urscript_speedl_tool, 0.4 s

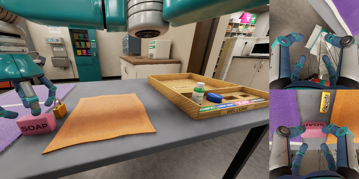R -256 129 203, 0 100 -2, 85 -1 -53, 48, tips 0 -32 123, 30 0 123, 0 30 123, -30 0 123. L -423 34 -11, 0 100 0, -23 0 97, 60, tips 0 37 123, 37 0 123, 0 -36 123, -37 0 123. Base. Camera 204, 0 37 93, 100 0 0

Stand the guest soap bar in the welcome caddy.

speedl(in_tool([-0.007, -0.007, 0.057, 0.00, 0.00, -0.02]), a=5) # right
rq_move(150) # right
set_thumb([0.000, 0.000, 0.000]) # right
set_index([0.000, 0.000, 0.000]) # right
set_middle([0.000, 0.000, 0.000]) # right
set_ring([0.000, 0.000, 0.000]) # right
speedl(in_tool([0.002, -0.002, 0.001, 0.00, 0.00, 0.00]), a=5) # left
rq_move(134) # left
set_thumb([0.000, 0.000, 0.000]) # left
set_index([0.000, 0.000, 0.000]) # left
set_middle([0.000, 0.000, 0.000]) # left
set_ring([0.000, 0.000, 0.000]) # left
set_base([0.001, 0.000, 0.000])
